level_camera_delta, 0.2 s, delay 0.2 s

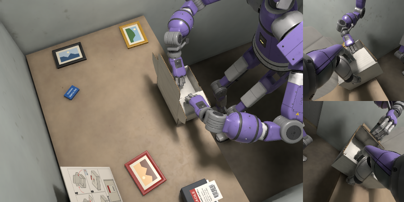R 127 1267 753, -12 99 -5, 37 0 -93, 60, tips 15 10 124, 20 86 125, 4 83 125, -12 80 122. L 200 1188 554, -8 98 20, 38 22 -90, 60, tips 15 -9 124, 21 -84 125, 4 -84 125, -13 -85 122. Base. Camera 2092, 0 90 44, 100 0 0

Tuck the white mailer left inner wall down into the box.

R501423502499515500518t500490500i501507500m500510500r500513500 L500500500500500500501t500500500i500500500m500500501r500500500 B500500500
